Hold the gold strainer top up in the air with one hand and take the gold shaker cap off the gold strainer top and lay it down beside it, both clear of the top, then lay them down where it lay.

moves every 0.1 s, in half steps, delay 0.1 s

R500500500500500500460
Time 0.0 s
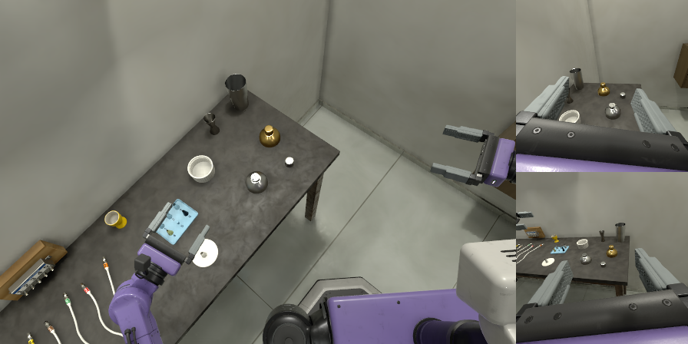C565 R586673338413518546546496589094e691683254 L439680306547509588583530453094e452690185

R490506507498500499460 L505508514497502500500
R474514515498498496460 L512522534493504502500
R451524529496496492500 L523540564488508503500
R432534542494494488500 L531558590482510504500
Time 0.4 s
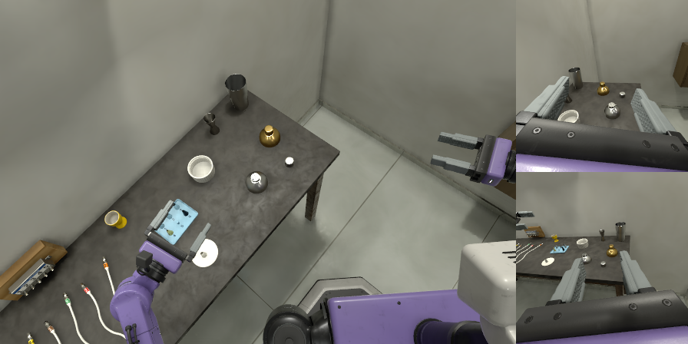C565 R583674339413520545545496589049e690679258 L440683310549512587582529450094e449689187

R418542551493492485500 L536570606478512506500
R408546557493492485500 L539578616475514507500
R406548557493492485500 L543580621474514508500
R403548558493492485500 L544580622474514508500
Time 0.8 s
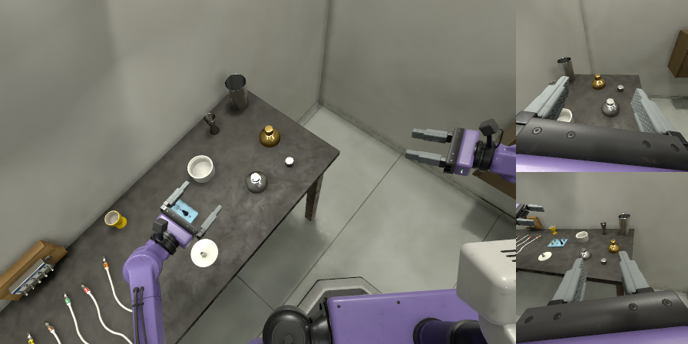C565 R569681347413529540541496591049e684663274 L446694327555523581577525441094e436683201

R403548558492492484500 L546580623474514508500
R403548558492492484500 L544580622475514507500
R403548558492492484500 L544580622475514507500
R404548556493492485500 L544582622474514508500
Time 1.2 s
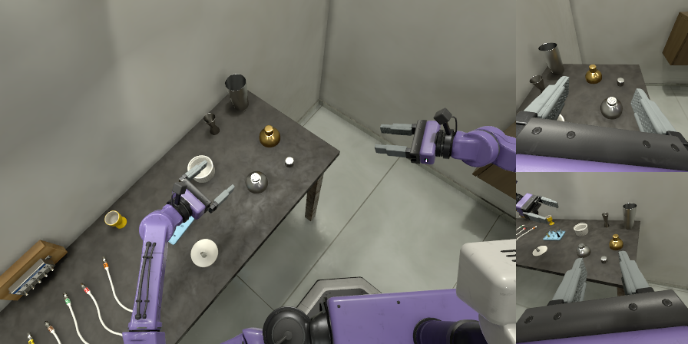C565 R554688356414538535536497593049e671654292 L452706346560535572571519432094e425679223

R404548556493492485500 L544580622474514508500
R406548557493492485500 L544580622474514508500
R405546559493492485500 L544580622474512508500
R405546559492492484500e388508571 L543580624474512508500
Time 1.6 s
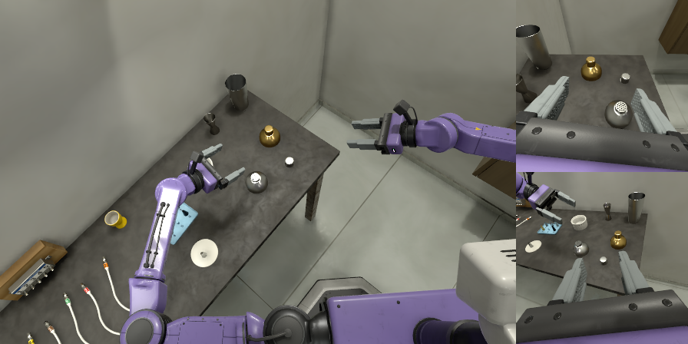C565 R539696365416546529531497595049e655653305 L459718365564547561564511424094e423681248

R406546557492492484500 L543580621474512508500
R406546557492492484500 L546580616477512508500
R411544554493492485500 L547582604481510506500
R417540548495494486500 L548578587485508507500
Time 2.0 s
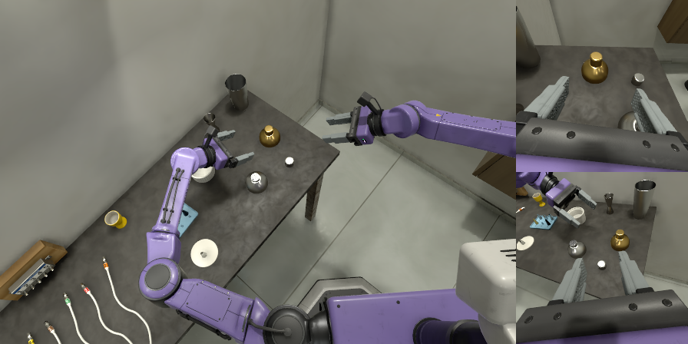C565 R524703373419555523526499596049e637656315 L466731383566556549558503418094e430683274

R433532540496494489500 L541568565489504504500
R450524528 L534552542
R470514517498498496500 L522534524
hold
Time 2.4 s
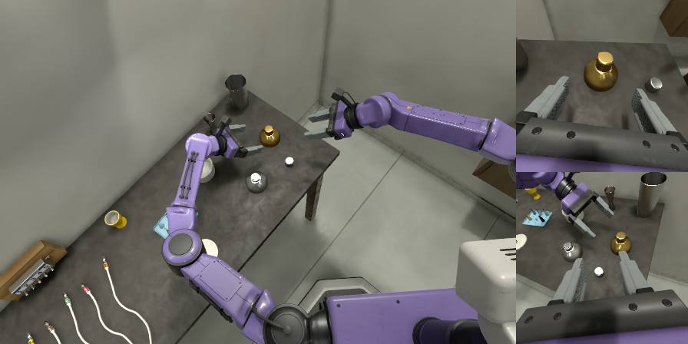C565 R515708379421559519524500597049e625661319 L471741392567560545556499417094e437687286

R495502504
R499500502
L500500500
hold
L503502502
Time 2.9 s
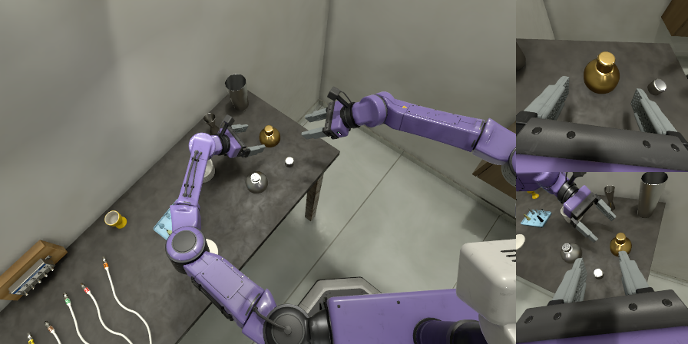C565 R514708379422559519524500597049e623661319 L472741392566560545556500417094e438687286

L514512508
L530524517
L545538526
L555546533
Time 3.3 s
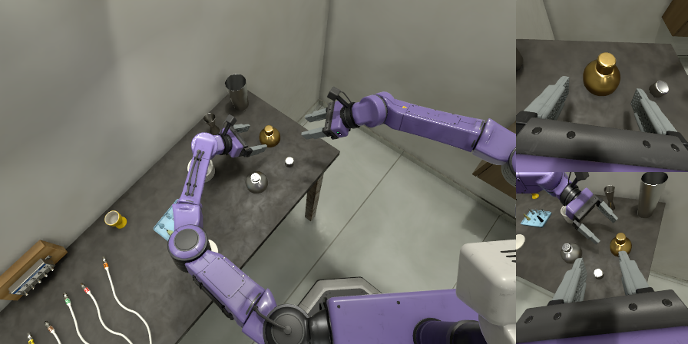C565 R514708379422559519524500597049e623661319 L475744394566560545556500417094e440688289

L557548534
L552544534
L543536526
L533528522
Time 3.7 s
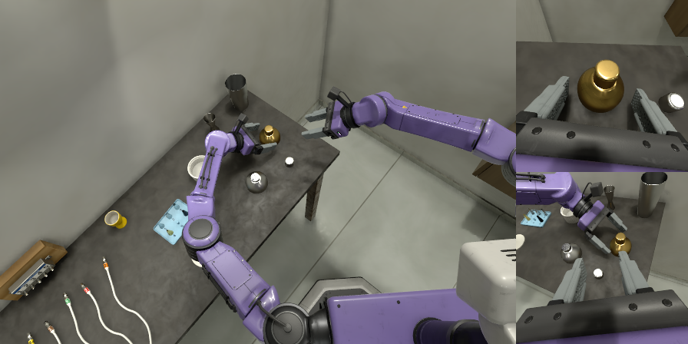C565 R514708379422559519524500597049e623661319 L483751400566560545556500417094e447692295

L522518514
L516512509
hold
L503502502
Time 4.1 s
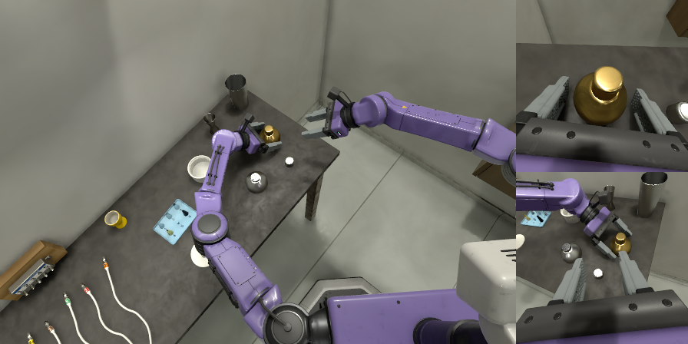C565 R514708379422559519524500597049e623661319 L486754402566560545556500417094e450694298

hold
L500500500500500500460
L500500500500500500460
L500500500500500500460
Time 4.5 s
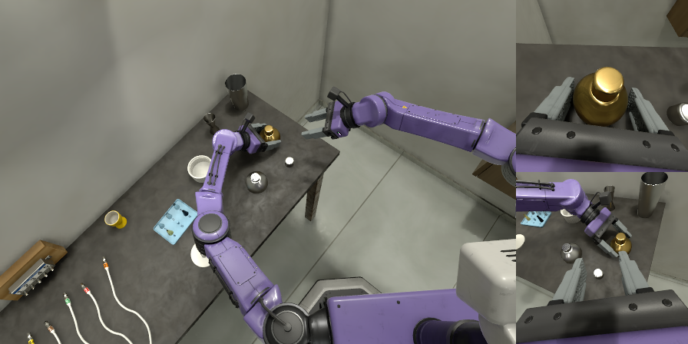C565 R514708379422559519524500597049e623661319 L486754402566560545556500417077e450694298

L500500500500500500490
L500500500500500500490
L500500500500500500490
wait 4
L501482498
L502462497e483486490
L509440492
L519428481
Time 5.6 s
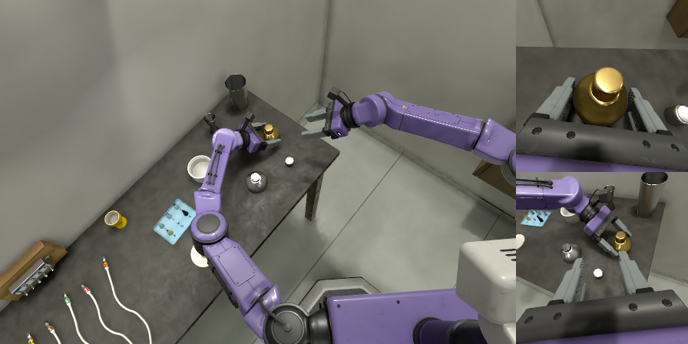C565 R514708379422559519524500597049e623662319 L487750402566560545556500417077e448692297

L535422466
L551426451
L566434437
L575440429
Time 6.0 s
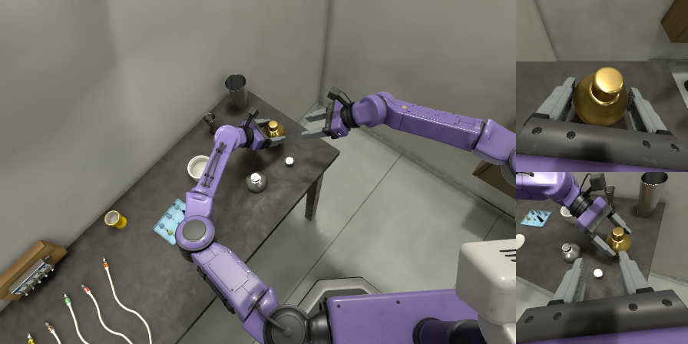C565 R514708379422559519524500597049e623662319 L493739396566560546557500418077e441684291

L575446429
L567454435e474466468
L552464449
L537474463
